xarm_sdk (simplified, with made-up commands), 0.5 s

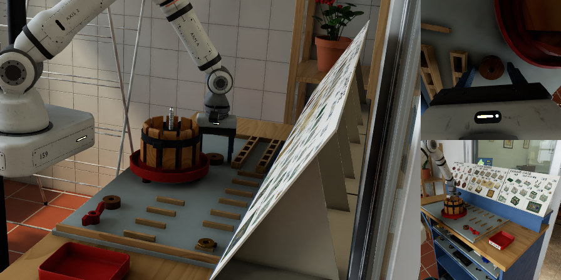R 509 279 29, 1 0 -100, -92 -40 -1, 74. Base. Camera 1111 -1098 604, -39 86 -33, 90 43 6
arm.set_servo_cartesian([509.3, 278.6, 29.4, -179.6, 0.1, -66.5])
arm.set_gripper_position(568)
base.move(0.0, 0.0, 0.0)

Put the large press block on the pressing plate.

arm.set_servo_cartesian([509.0, 278.4, 26.8, -179.4, 0.1, -66.5])
arm.set_gripper_position(259)
base.move(0.1, 0.0, 0.0)
